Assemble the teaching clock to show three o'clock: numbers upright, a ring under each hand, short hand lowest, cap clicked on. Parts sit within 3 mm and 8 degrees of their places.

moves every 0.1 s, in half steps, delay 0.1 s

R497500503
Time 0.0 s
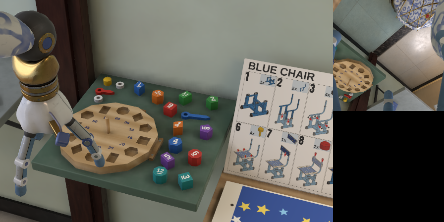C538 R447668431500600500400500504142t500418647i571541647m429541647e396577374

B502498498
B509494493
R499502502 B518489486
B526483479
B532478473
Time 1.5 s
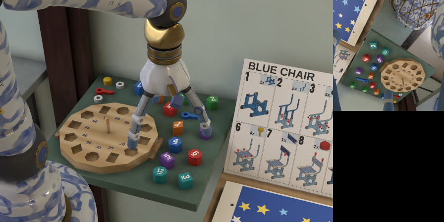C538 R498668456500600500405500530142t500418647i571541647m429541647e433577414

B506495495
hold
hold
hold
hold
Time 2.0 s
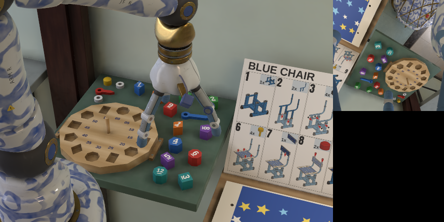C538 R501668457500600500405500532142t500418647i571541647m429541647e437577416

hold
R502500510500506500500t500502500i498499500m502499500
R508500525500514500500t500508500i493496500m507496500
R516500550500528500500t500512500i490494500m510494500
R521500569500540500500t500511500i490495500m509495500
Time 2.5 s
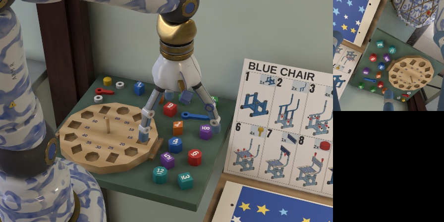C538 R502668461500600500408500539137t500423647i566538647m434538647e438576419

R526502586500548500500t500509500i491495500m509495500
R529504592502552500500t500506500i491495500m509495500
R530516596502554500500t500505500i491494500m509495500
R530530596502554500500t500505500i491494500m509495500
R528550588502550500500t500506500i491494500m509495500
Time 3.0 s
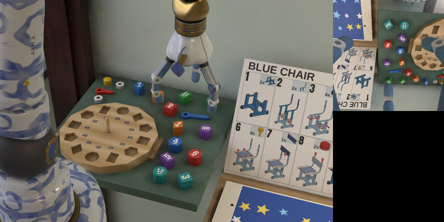C538 R510671485500600499436500577107t500436647i552530647m448530647e445576444

R524564572502542500500t500507500i490495500m509495500
R516572550502530500500t500508500i490495500m510494500
R510578531502518500500t500508500i490495500m510494500
R505580511t500508500i490494500m510494500
R500580502501502498500t500508500i489494500m510494500
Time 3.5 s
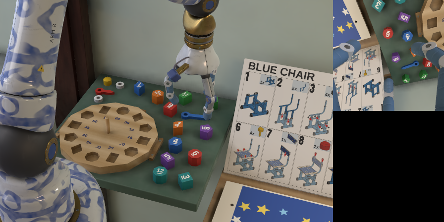C538 R514689500499600499461500592079t500447647i538523647m461523647e452584467

R500580500t500509500i489494500m511494500
R500580500502500500500t500511500i495497500m505497500e522528538
R500580498t500512500i496497500m505497500
R500576500t500513500
R500566498t500503499i493496498m507496498
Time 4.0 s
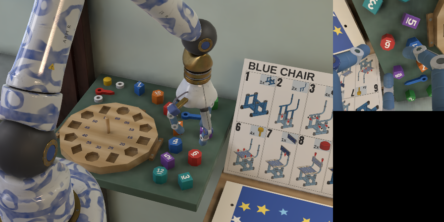C538 R514712500500600500461500592053t500462647i528516647m472516647e458592477

R502554500t500509496i485491494m515491494
R500538500t500502499i498499499m502499499
R500522500t500503500i504502501m496502501
R500508500t500500502
hold
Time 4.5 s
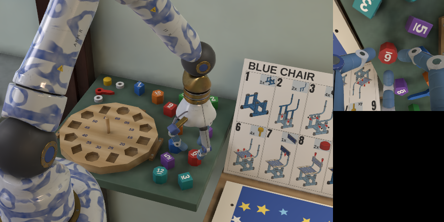C538 R514723499500600500461500592040t500469646i523513646m477513646e464598482

hold
hold
R502508500
R502516501
R502522501
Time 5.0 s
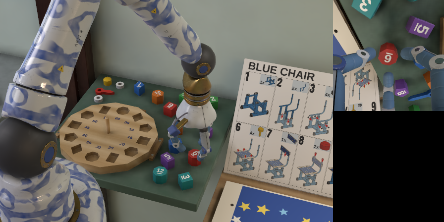C538 R515724500500600500461500592044t500470647i526515646m474515646e465598482

R502522500t500503500i498499500m502499500
R502518500t500505500i496498500m504498500
R500512500t500505500
Rt500505500i496498500m504498500
Rt500505500i496498500m504498500
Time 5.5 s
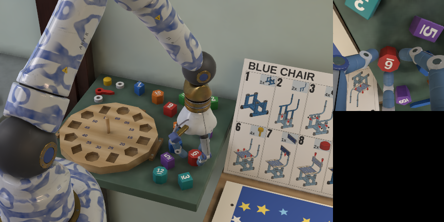C538 R515729500500600500461500592036t500475647i523513646m477513646e468601484

R500500500t500505500i496498500m504498500
Rt500505500i496498500m504498500
Rt500501499i499499499m501499499
Rt500504498i494496498m505497498
R500498500i494496497
R496486499t500505498m506497498
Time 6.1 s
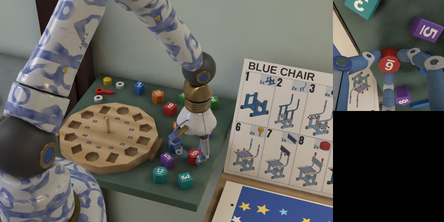C538 R515729500500600500461500592030t500478647i520512646m480512646e468601484

R487470499500496500500
R465454500500490500500
R438446499500484500500e439452472
R411458497500476500500e433454469
R390480498500470500500
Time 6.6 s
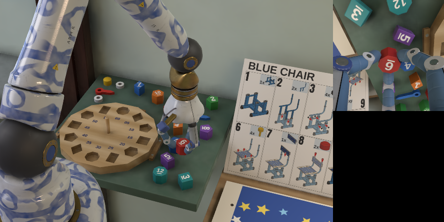C538 R505719500500600501453500588029t500478646i520512646m480512646e460594480

R384494498498468500500
R384498498499468502500
R384500498499470502500
R386500497500470502500
R388500499500470502500
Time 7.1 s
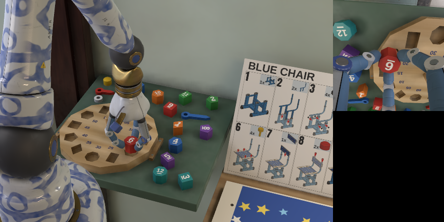C538 R474717499500600500429500570029t500478646i520512646m480512646e444585471

R401500498500472502500
R423504498500480502500
R452508499499488502500
R480514501499494502500
R494518501
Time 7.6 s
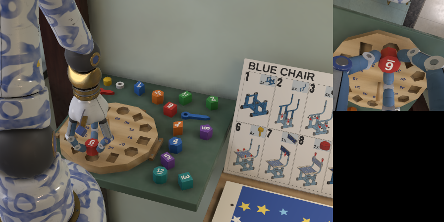C538 R453719499499600500417499556029t500478646i520512646m480512646e436583467

R500512500500500500500
hold
hold
R500502500
R500506500502502500500
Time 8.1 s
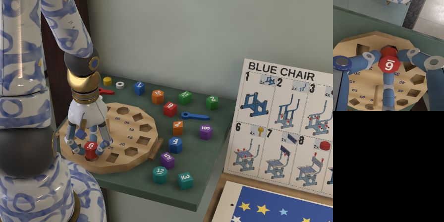C538 R453721499499600500417499555029t500478646i520512646m480512646e436584470

R500510500
R500512500
R500512500
R500510500t500503499i496497499m504498499
R500508500t500501500i499499500m501499500
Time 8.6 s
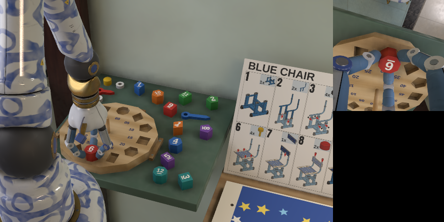C538 R453724499500600501417499556029t500478646i520512646m480512646e437585472

R500508500t500499500i501500500m499500500
Rt500499500i501501500m499501500
R500502500t500498500i502501500m498501500
Rt500497500i502501500m498502500
Rt500495500i504502500m496502500
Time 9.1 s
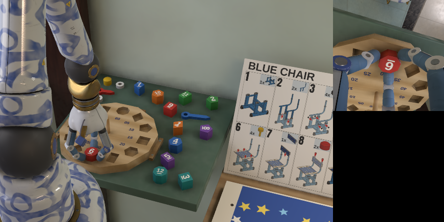C538 R453725499500600501417499556033t500476647i522513647m478513647e438586474

Rt500495500i503502500m497502500
hold
R500498500
R500486500e489492488
R504472499t500503500i497498500m503498500e484486475
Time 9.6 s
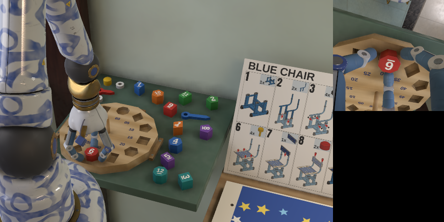C538 R453725499500600501417499556042t500471647i525515647m475515647e438586474

R512462499500502500500t500504498i495497498m505497498e487482464
R528460497498506500500t500502500i498499500m502499500e497482464
R559474498498514500500t500504499i495497498m505497498e515492484
R588490497500520500500t500508498i490494496m509495496e531504507
R606498496500524500500t500501500i499499500m501499500
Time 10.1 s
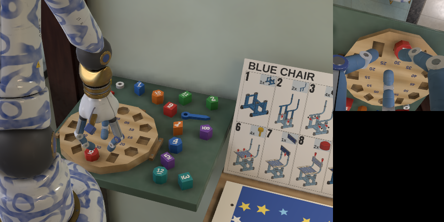C538 R462717498499600501422499562032t500475646i521512646m479512646e437582467

R614500494500526498500t500497501i503502502m497502502
R616500494500526498500t500495502
R610504493500526498500i504502501
R593514493500522498500
R567524496500516498500
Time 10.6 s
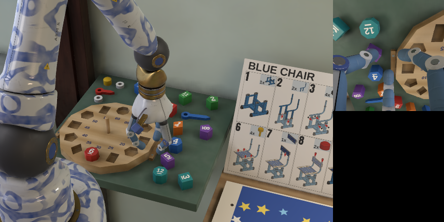C538 R492717497499600500438499579035t500474647i522513647m478513647e451587473

R537526499
R513522501500504498500
R502514500
hold
hold
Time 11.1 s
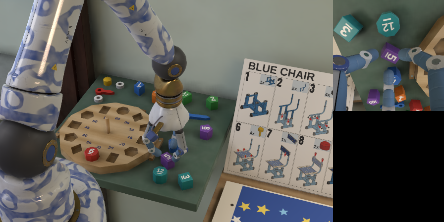C538 R499723496500600500443500582035t500474647i522513646m478513647e458592478

hold
R500506500
R500516498502498500500
R500522498
R500522498t500503500i498499500m502498500
R500516502t500505500i496498500m504497500
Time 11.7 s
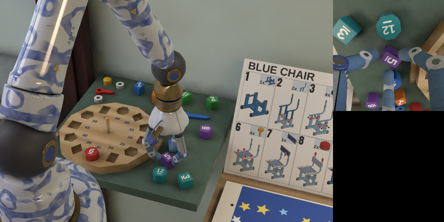C538 R499726496500600500443500582035t500474647i522513646m478513647e460593478

R500512502t500505500
Rt500505500i496498500m505497500
Rt500504500i496498500m504498500
Rt500501500i499500500m501500500
Rt500503498i496498498m505498497
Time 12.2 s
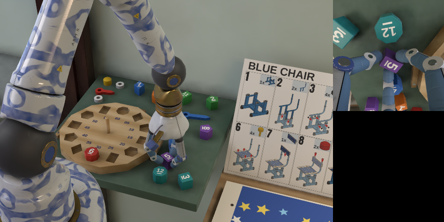C538 R499728496500600501443500582024t500481647i518510647m483509647e462595480

Rt500504498i495497497m506497497
Rt500505498i494497497m507497497
R500498500i494497498m506497498
R498486499e484494500
R496472499500502500500e474484494
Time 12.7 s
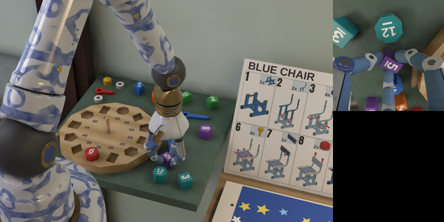C538 R499728496500600501443500582021t500482646i517510646m484509646e462595480

R482460500500514500500
R467456500500528500500
R442470500500546500500
R422488503500560502500
R414498503500568502500
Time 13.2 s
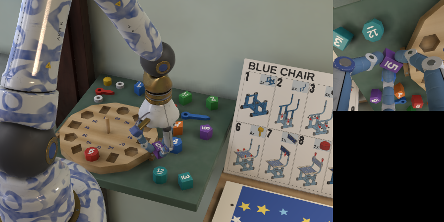C538 R491719496501600501461499592021t500483646i517510646m484509646e450588476

R412500501502572501500
R416500500502568501500
R424500502500560502500
R447500501500542502500
R469500501500526502500e475500498
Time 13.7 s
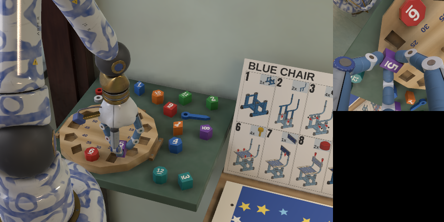C538 R469719497502600502522498598021t500483646i517510646m484509646e435585473

R488504501e487504505
R496510501
R500508498
hold
hold
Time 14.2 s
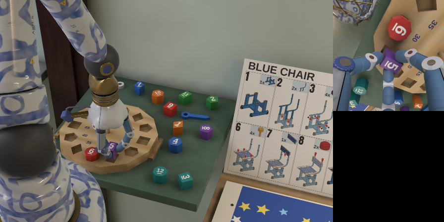C538 R465721497501600502533498594021t500483646i517510646m484509646e432586474

hold
R500502500502502500500
R500506500501502498500
R500510500
R500514500t500503499i493498497
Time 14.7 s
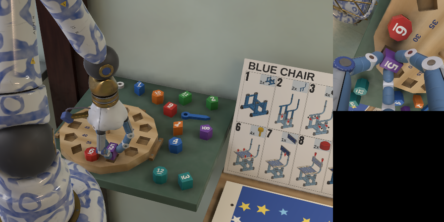C538 R465721497502600503534497594021t500483646i517510646m484509646e432586474

R502514500
R500512500t500502499i495499498m505498498
R500508500t500501500i499499500m502500500
R500506500t500499500i501500500m500501500
R500504500i502500500m499501500
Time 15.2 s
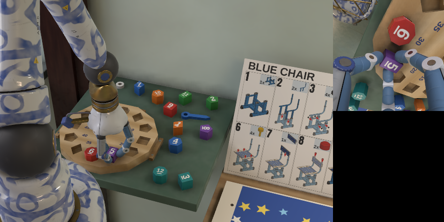C538 R465725497502600503534497594021t500482646i517510646m484509647e434588477

R500502500t500498500i502501500m498501500
R500502500t500497500i502501500m498501500
Rt500495500i503502500m496502500
Ri502502500m496502500
Rt500497500
